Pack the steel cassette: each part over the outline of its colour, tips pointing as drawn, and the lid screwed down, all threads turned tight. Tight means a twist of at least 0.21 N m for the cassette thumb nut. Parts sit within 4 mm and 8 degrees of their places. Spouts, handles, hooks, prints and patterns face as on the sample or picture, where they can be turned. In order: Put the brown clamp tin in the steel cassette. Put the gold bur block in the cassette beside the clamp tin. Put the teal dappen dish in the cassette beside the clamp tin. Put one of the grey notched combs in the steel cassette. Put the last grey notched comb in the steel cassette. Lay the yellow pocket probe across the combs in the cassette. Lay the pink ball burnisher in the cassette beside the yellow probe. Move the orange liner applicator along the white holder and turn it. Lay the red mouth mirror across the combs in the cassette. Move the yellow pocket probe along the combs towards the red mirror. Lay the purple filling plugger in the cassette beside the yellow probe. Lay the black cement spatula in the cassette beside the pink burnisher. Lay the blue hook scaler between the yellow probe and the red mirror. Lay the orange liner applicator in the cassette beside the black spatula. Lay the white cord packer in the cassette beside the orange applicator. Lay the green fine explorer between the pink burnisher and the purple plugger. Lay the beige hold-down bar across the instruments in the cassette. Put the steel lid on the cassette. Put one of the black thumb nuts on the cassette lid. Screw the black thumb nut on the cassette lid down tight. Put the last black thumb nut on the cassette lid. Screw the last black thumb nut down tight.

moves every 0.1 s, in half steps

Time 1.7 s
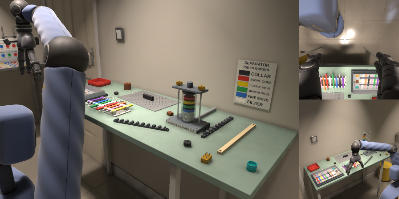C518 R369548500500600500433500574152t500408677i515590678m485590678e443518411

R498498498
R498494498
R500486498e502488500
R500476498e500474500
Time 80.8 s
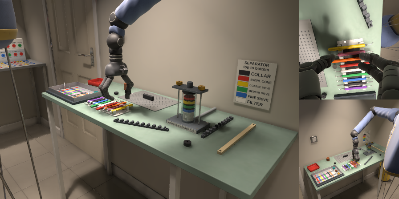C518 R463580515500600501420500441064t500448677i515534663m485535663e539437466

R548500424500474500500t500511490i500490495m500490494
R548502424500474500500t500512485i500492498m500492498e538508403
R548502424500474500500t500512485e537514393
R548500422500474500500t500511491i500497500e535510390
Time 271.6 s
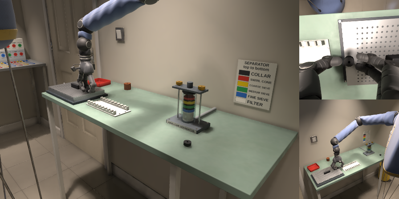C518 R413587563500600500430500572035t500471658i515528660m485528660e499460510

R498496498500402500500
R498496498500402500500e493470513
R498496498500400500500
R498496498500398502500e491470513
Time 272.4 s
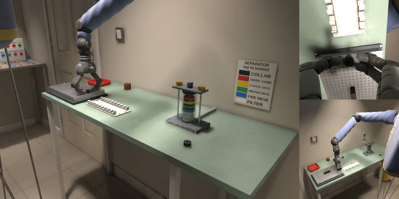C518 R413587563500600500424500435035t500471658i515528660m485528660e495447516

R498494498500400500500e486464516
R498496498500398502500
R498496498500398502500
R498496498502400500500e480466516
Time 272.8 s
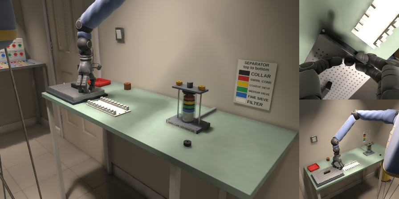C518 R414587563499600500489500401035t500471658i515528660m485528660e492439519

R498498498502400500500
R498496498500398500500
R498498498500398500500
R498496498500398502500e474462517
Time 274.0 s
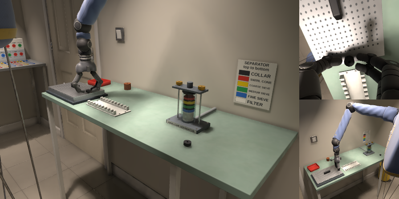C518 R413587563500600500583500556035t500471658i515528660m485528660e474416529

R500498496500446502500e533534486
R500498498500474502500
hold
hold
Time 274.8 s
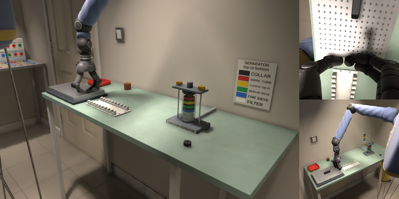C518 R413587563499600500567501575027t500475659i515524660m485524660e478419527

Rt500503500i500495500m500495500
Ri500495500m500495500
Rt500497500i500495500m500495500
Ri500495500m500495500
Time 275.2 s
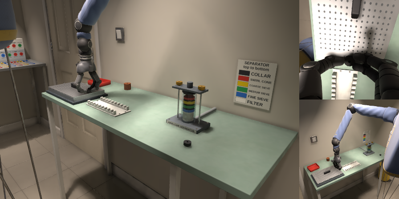C518 R413587563499600500567501574020t500476659i515519660m485519660e477419527

Ri500495500m500495500
Rt500499499i500499499m500494499
Rt500506498i500497498m500497498
Rt500512495i500493496m500494496
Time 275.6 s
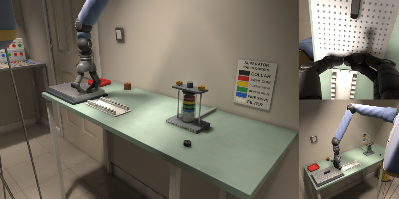C518 R414587563499600500567501574020t500474659i515516660m485515661e478419527

Rt500515493i500490494m500491494
R496496498500512498500t500509496i500492496m500493496e519528492
R496496498500536498500t500509497m500492497e550564477
R498496498500562500500t500509496i500491496m500491496e561578467
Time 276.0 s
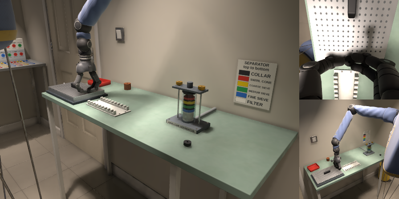C518 R413587563500600500575500566014t500478658i515515659m485515660e482425525

R500496498500584500500t500510495i500490496m500490495
R500498498500598498500t500512494i500489495m500489494
R498496498500602498500
R498496498500602498500
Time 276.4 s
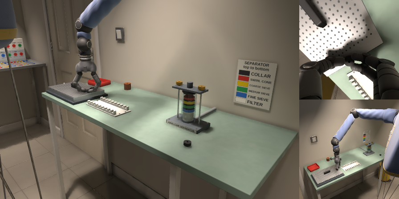C518 R413587563500600500600500504014t500478658i515515660m485515660e490436520

R498498498500602500500
R498496498500600500500
R498496498500600498500e515532486
R498498498500602498500
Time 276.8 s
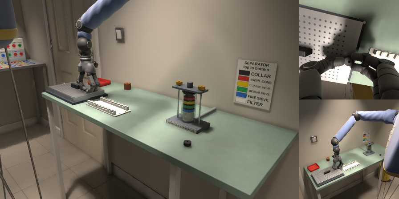C518 R413587563499600500582501442014t500478658i515514660m485514660e494444517

R498496498500602498500
R498496498500602500500e511532487
R498496498500598500500
R498496498500592500500
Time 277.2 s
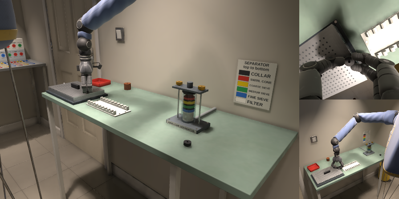C518 R413587563499600500511500401014t500478658i515515660m485515660e497451514

R498496498498588498500e503518494
R498496498498592498500e502512496
R498496498500598498500
R498496498500600500500e509528487
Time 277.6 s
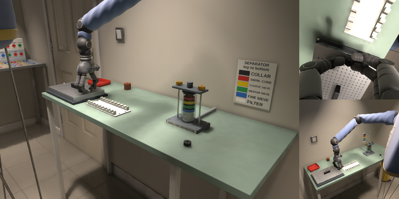C518 R413587563500600500445500417014t500479658i515515660m485515660e497455512

R498496498500598500500
R498496498500598500500
R498496498500598500500e505528487
R498496498500596498500
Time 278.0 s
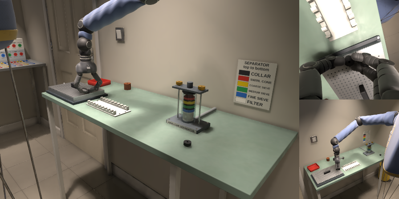C518 R414587563499600500403499475014t500479658i515515660m485515660e499461509

R498496498498596498500
R498496498500598500500
R498496498500598500500e505524487
R498496498500598500500
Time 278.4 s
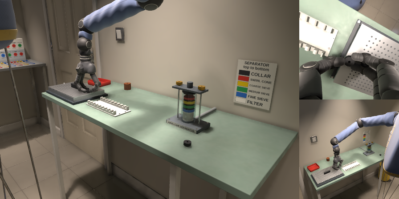C518 R414587563499600500411500545014t500479658i515515660m485515660e500467507

R498496498500596498500
R498496500500596498500e499522492
R498496498500594500500e500512496
R498496500500582500500e501480508
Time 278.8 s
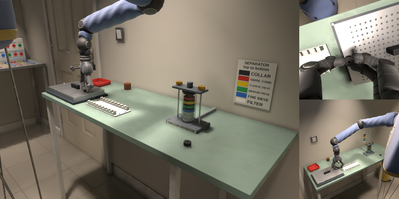C518 R414587563500600500462500593014t500479658i515515660m485515660e500471505

R498496500500562500500t500509496i500492496m500493497e498456518
R498496498500534500500t500503499i500498499m500498499
R498496498t500499500i500501500m500501500
Rt500498500i500502500m500502500
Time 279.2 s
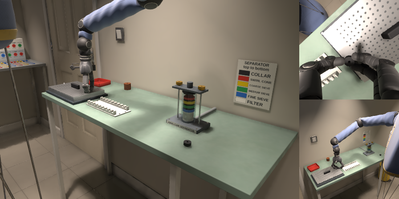C518 R414587563499600500491500600016t500477659i515516660m485516660e500465507

Rt500497499i500503499m500503499
Rt500496500i500505500m500505500
Rt500491500i500512500m500512500
Rt500495500m500510500
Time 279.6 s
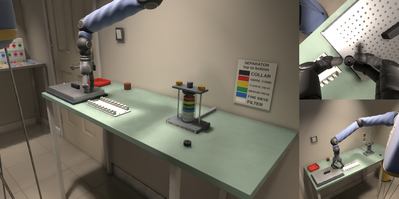C518 R414587563499600500491500600032t500470658i515524660m485524660e499465507

Rt500499500i500506500m500506500
hold
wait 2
R498498498500496500500
R498498498500472500500e497488506
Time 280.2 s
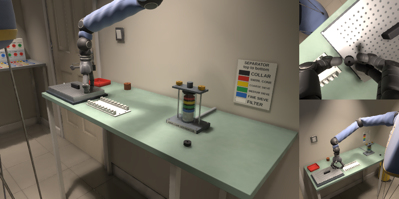C518 R414587563499600500489500599034t500471658i515528660m485528660e500465507

R498496498500446500500
R496496500502424500500
R498498498500410500500e493478513
R498496498500404500500
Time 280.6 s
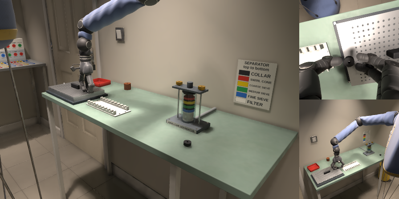C518 R413587563500600500441500581034t500471658i515528660m485528660e498461510

R498496498500404500500
R500498496500402500500e497470510
R498496498502400502500
R498496498500400502500
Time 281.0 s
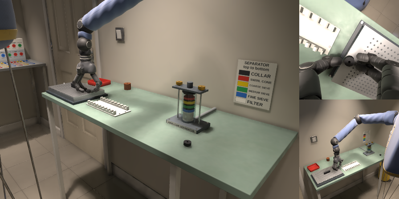C518 R414587563500600500402500521034t500471658i515528660m485528660e498454512

R498498498500400500500e491472513
R498496500502398500500
R496496498502398500500e488468515
R498496498500398500500
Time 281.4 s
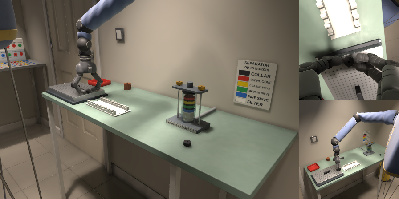C518 R413587563500600500415500448034t500471658i515528660m485528660e495448515

R500496500500398500500e487470513
R498498498500400502500
R498496496500400502500e482468516
R498498496502398500500
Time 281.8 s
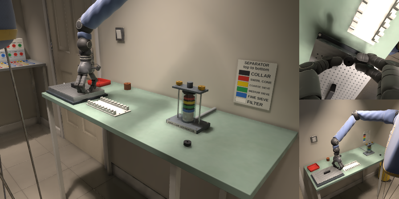C518 R413587563499600499474499403034t500471658i515528660m485528660e492441519

R498496500502398500500
R498498498500398500500e478468516
R498494498500400502500
R498496496500400502500e476464517
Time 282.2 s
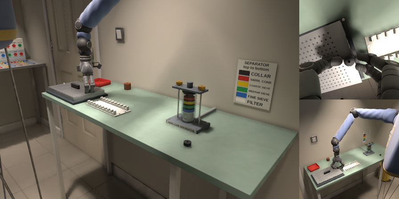C518 R414587563500600500547500412034t500471658i515528660m485528660e488433522

R498496498502398500500
R498496500502398500500
R498496498500400500500e473466515
R498496498500400502500
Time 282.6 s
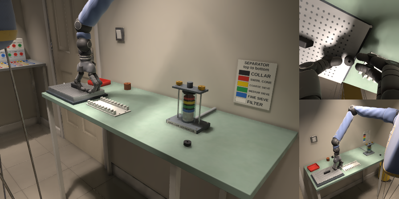C518 R413587563500600500595500469034t500471658i515528660m485528660e482424526

R498498498500398502500e467464516
R498498498500396500500
R498496498502396500500
R498496498502406502500e485486506
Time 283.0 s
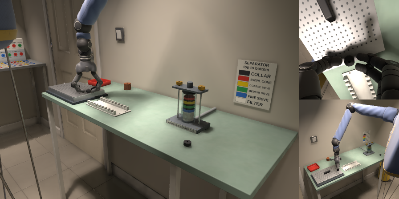C518 R413587563500600500590500544034t500471658i515528660m485528660e474416529

R498496498500424500500e515518494
R500496498500452500500e529534489
R500498498500480500500
hold
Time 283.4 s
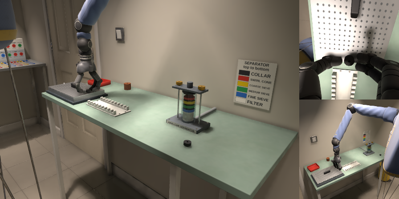C518 R414587563500600500567500574034t500471658i515528660m485528660e477419528

hold
R496496498500500500500
hold
Rt500508500i500495500m500495500
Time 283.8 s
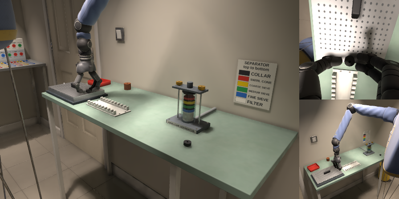C518 R413587563499600500567501575034t500471658i515528660m485528660e477419528

hold
Rt500506500i500495500m500495500
Rt500499500i500495500m500495500
Rt500496500i500495500m500495500
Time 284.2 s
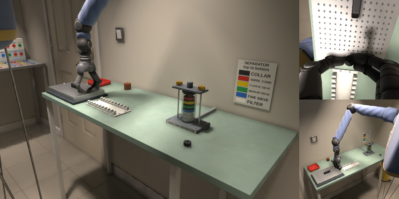C518 R413587563499600500567501574022t500477659i515522660m485522660e477419528

Rt500497500i500495500m500495500
Ri500495500m500495500
Ri500495500m500495500
Rt500501500i500499500m500499500
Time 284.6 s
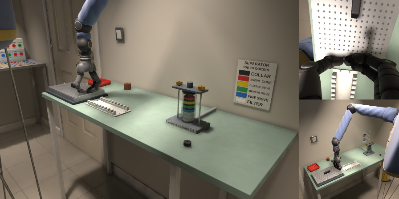C518 R414587563499600500567501574020t500474659i515517661m485517660e477419528

Rt500505498i500497498m500498498
Rt500509496i500494496m500495496
Rt500513494i500490494m500491495
R498496498500506500500m500490495e508514497
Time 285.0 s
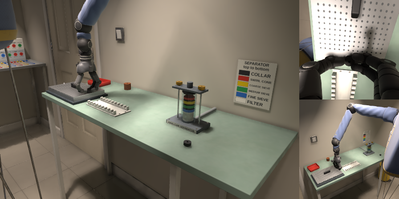C518 R413587563499600500567501574015t500478657i515516660m485516659e477419528

R498496498500528500500t500510496i500490496m500491497e538550482
R498496498500554498500t500508497i500492497m500493497
R500496498500578498500t500508496i500492497m500492497e557578468
R498498498500594498500t500510495i500490496m500491496
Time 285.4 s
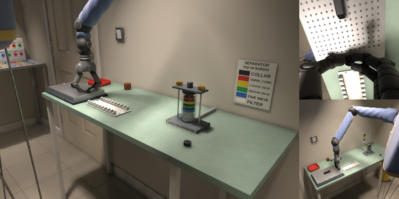C518 R413587563500600500584500554015t500479658i515516660m485515660e486430523

R500498498500602500500t500512494i500489495m500489495
R498498498500602498500m500490495e520540484
R498496498500602498500
R498498498500602498500e518536484
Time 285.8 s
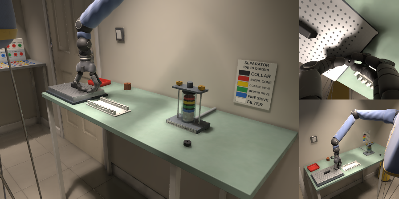C518 R413587563500600500596500473014t500479658i515515660m485515660e491439519

R500498498500602500500
R500496498500602500500
R500498498500602498500e513532487
R500498496500602498500
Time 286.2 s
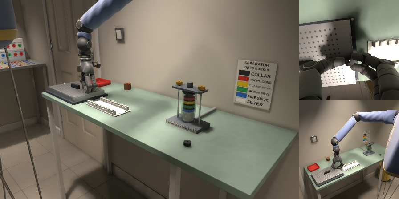C518 R413587563500600500551500414014t500479658i515515660m485515660e495447516

R498496496500602498500
R498496498500602500500
R498498498500600500500e511524487
R498496498500596500500e502512496
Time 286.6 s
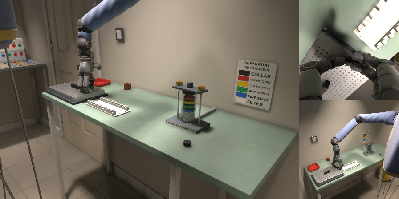C518 R414587563499600500478500402014t500479658i515515660m485515660e497453513

R498496498500590498500
R498496498500588498500e507524489
R498496498500594500500
R498496498500598500500e507528487
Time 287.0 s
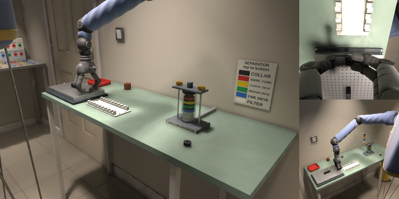C518 R414587563500600500421500438014t500479658i515515660m485515660e498458511

R498496498498600500500
R498496498498598500500
R496496498500598498500e503526490
R496496498500598498500
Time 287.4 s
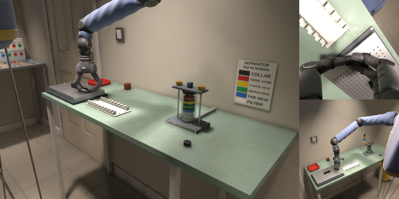C518 R414587563500600500400500507014t500479658i515515660m485514660e499463508

R496496498500596500500
R496496498500596500500e501524490
R498496498500598498500
R496496498500598498500
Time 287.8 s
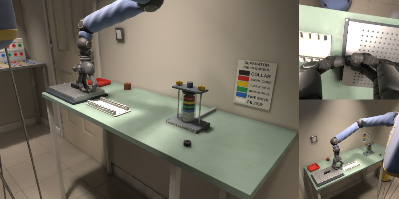C518 R414587563500600500430500572014t500479658i515515660m485514660e500469506

R496496498500596500500e501520492
R496496498500584500500e499486506
R496496498500566500500t500510495i500492496m500492496e498468514
R496496500500538500500t500504498i500497498m500497498
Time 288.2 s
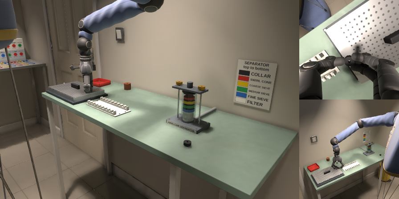C518 R414587563499600500485500599014t500479658i515515660m485515660e500467507

R498496500500514500500t500499500i500501500m500501500
R498498498t500498500i500502500m500502500
Rt500497500i500503500m500503500
Rt500496500i500504500m500504500
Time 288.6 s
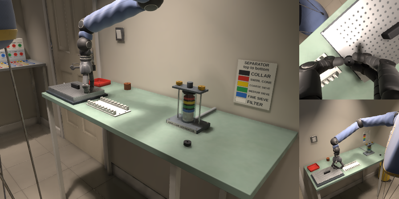C518 R414587563499600500491500600019t500476659i515517661m485517660e500467507

Rt500491500i500512500m500512500
Rt500494500i500510500
Rt500499500m500507500
Ri500502499m500502500
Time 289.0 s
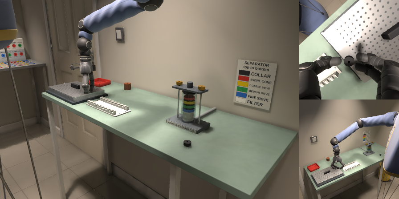C518 R413587563499600500491500600036t500470658i515528661m485528660e500467507

hold
hold
R498496498500498500500
R498496498500478500500
R498498498500452500500
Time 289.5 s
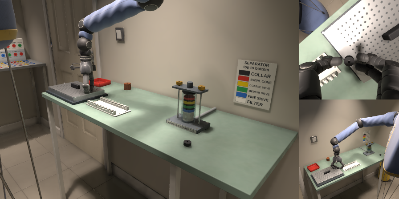C518 R414587563499600500484500599034t500471658i515528660m485528660e500467507

R498498498500428500500e497478510
R498496498502412500500
R498496498502404500500
R498498498500402500500e495472513
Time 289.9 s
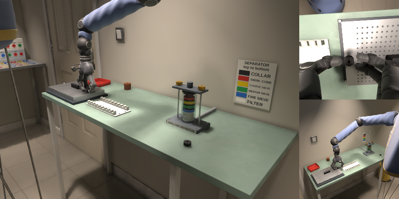C518 R414587563500600500430500571034t500471658i515528660m485528660e499462509

R498496498500402500500
R498496498500402500500
R498498498500400500500e495474511
R498496500500398500500
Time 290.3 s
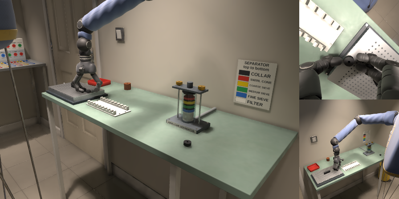C518 R414587563500600500400500506034t500471658i515528660m485528660e497456512

R498496498500398502500e491472513
R498496498500400502500
R498498496502400500500e491468513
R498498498502398500500
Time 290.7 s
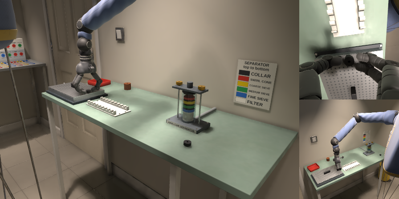C518 R413587563500600500423500436034t500471658i515528660m485528660e496449515

R498496498500398500500
R498496498500398500500e487468513
R498496498500398502500
R498496498500400502500e485466514
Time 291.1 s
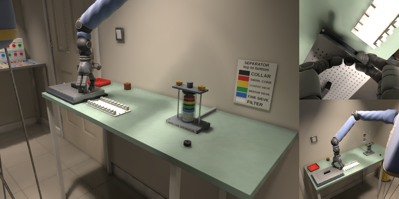C518 R413587563500600500489500401034t500471658i515528660m485528660e493442518

R500498498502400500500
R498496498502398500500
R498496498500398500500e478464516
R498496498500400500500
